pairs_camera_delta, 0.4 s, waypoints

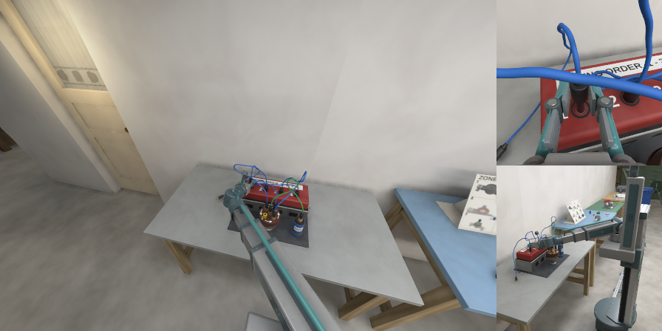R 15 89 966, 41 -28 87, 90 27 -34, 22. Base. Camera 901, 0 -78 -63

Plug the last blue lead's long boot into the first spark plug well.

position x=+0 y=+27 z=+21 grip=-22 | base forward=+0 left=+0 turn_left=+0.0
